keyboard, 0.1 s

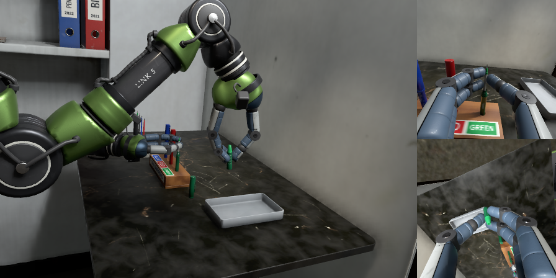R 60 201 597, 0 100 0, -99 0 -12, 0, tips 0 -9 146, 12 10 147, -12 5 145. L -61 287 877, 92 1 40, 40 0 -92, 1, tips 0 8 146, 12 -10 147, -12 -11 146. Base. Camera 1161, 3 29 96, 100 -9 0

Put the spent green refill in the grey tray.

L> r2 x1
